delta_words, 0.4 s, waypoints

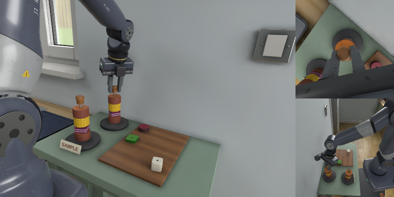R -118 193 668, -14 96 26, 87 -1 49, 24. Camera 347, 2 32 95, 100 -5 0

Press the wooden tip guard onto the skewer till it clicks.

R up 2 away 1 tipaway 0 open 20
